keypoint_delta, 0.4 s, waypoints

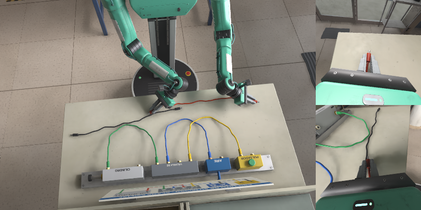R -81 1298 578, -69 57 -44, -54 0 84, 12. L 460 1290 619, 81 57 -12, -14 0 -99, 12. Base. Camera 1326, -4 91 42, 100 4 0

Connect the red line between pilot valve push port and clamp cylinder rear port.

R477414474532501473537501446 L391414477470500444481500414 B500500500
